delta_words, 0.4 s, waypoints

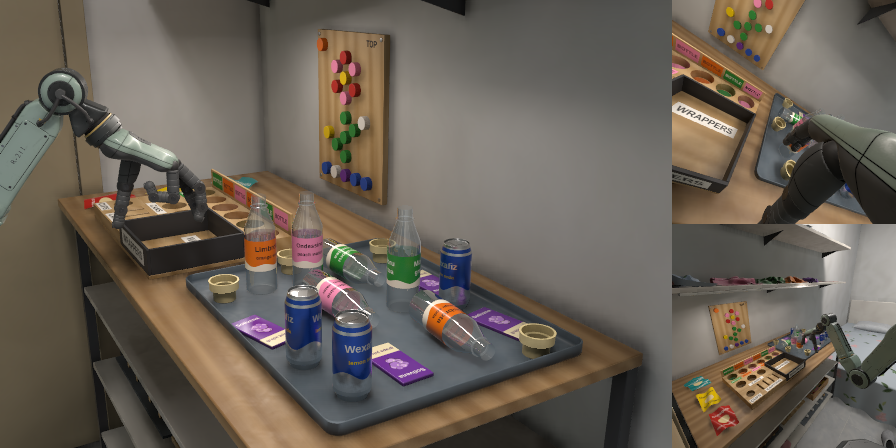R -316 379 1228, 5 100 -3, 97 -4 25, 115, tips 19 -13 147, 30 125 149, 8 126 150, -13 49 80. Base. Camera 523, 0 31 95, 100 0 0

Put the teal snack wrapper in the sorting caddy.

R right 1 down 1 near 1 tipaway 0t500500500i500500500m500500500r500500500 B525501523
